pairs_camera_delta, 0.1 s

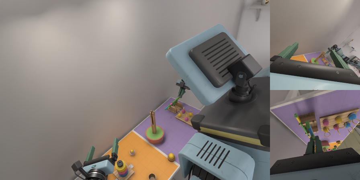R 354 49 1254, -27 94 21, 68 35 -65, 5. L -130 233 668, 4 -54 84, 88 -38 -29, 110. Base. Camera 951, -16 -80 -58

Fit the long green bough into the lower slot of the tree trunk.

R: position x=-3 y=-2 z=-3 grip=-4 | base forward=+0 left=+0 turn_left=+0.0
